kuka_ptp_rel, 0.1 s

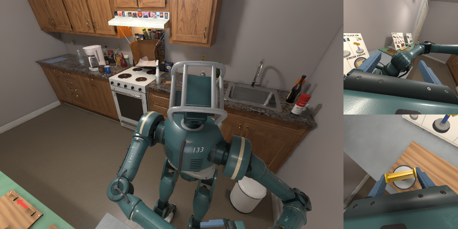R joints 75 -6 -90 78 -128 60 41, 473 211 930, 38 44 -81, 76 -65 0, 75. L joints -13 58 18 135 -58 39 -47, 374 178 1140, 46 -89 -3, -89 -46 0, 101. Torso joints 415. Base. Camera 516 122 1698, -73 -34 -59, -42 91 1

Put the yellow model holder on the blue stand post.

R: PTP_REL {A1 -0.33, A2 -0.03, A3 -0.25, A4 -0.21, A5 -0.29, A6 -0.33, A7 0.04}
R: GRIP(65.1)
